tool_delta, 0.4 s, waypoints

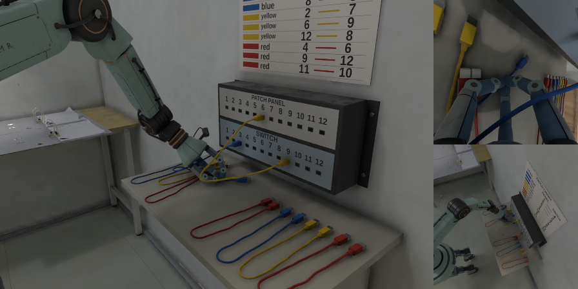R -2 399 839, 70 71 -9, 25 -35 -90, 0, tips 0 -8 144, 6 3 144, -5 2 144. Base. Camera 414, -1 34 94, 100 3 0

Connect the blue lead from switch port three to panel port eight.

R494507501504504494515t500515491i479488484m522489483 B500500500
